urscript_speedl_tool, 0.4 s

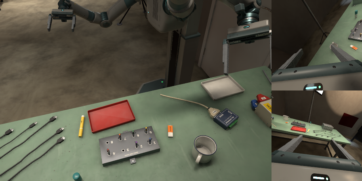R -483 538 1095, 10 22 -97, -98 -13 -13, 128. L 366 431 517, -16 50 -85, -80 43 41, 128. Camera 786, -3 71 71, 100 5 0

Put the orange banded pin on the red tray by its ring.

speedl(in_tool([0.000, 0.001, 0.000, 0.00, 0.00, 0.00]), a=5) # right
rq_move(0) # right
speedl(in_tool([0.008, 0.021, 0.013, -0.09, 0.02, 0.03]), a=5) # left
rq_move(109) # left
